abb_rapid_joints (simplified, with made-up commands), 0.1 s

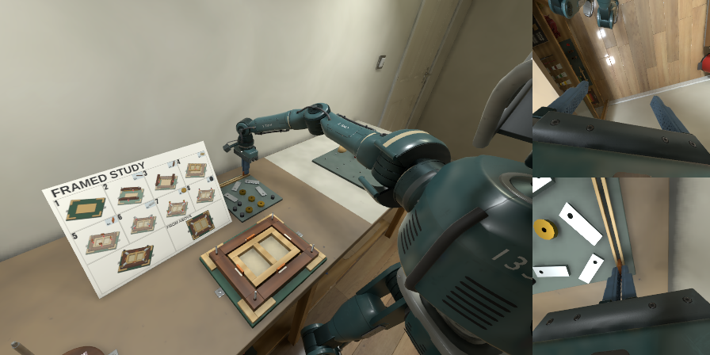R joints 95 80 -125 47 -69 69 -67, 332 -718 842, -1 -1 -100, 50 -86 0, 4. L joints -19 123 29 124 119 -78 44, 349 290 1057, 0 0 -100, 0 100 0, 110. Torso joints 382. Base. Camera 466 165 1432, -21 -79 -57, -98 21 6
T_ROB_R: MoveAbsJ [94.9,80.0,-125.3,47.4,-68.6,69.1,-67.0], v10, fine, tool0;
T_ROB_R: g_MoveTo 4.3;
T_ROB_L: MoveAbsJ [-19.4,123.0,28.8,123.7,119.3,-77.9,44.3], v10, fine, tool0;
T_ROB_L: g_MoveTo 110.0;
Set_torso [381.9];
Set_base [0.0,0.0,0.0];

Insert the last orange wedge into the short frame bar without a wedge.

T_ROB_R: MoveAbsJ [95.4,80.2,-125.2,47.6,-69.1,69.4,-66.8], v20, fine, tool0;
T_ROB_R: g_MoveTo 0.3;
Set_base [-0.2,0.1,0.0];
